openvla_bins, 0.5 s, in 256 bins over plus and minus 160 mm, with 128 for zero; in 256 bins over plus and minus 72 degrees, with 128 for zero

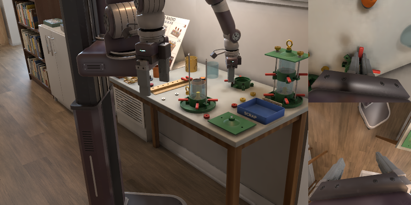R 2 -51 954, 6 90 42, 50 -39 77, 94. L 379 -116 1737, 7 90 43, 10 -43 90, 11. Base. Camera 686, -6 -91 -42

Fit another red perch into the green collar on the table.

128 128 128 128 128 128 255 129 136 132 128 128 128 0 128 128 128
